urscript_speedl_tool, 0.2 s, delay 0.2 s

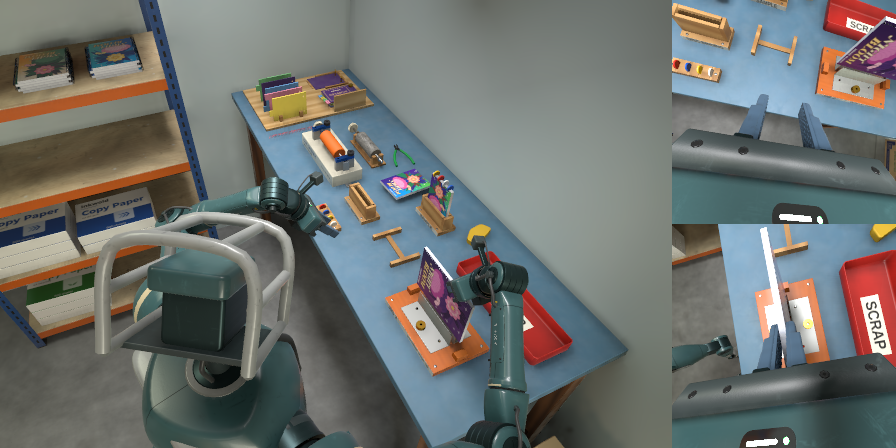R 281 869 662, -24 81 53, 91 0 41, 8. L -14 841 832, 59 76 27, 42 0 -91, 41. Base. Camera 1898, 0 71 71, 100 0 0

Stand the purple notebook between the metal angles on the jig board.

speedl(in_tool([-0.014, 0.000, 0.019, 0.00, 0.00, 0.00]), a=5) # right
rq_move(254) # right
speedl(in_tool([0.000, 0.000, 0.000, 0.00, 0.00, 0.00]), a=5) # left
rq_move(161) # left
set_base([0.000, 0.000, 0.00])
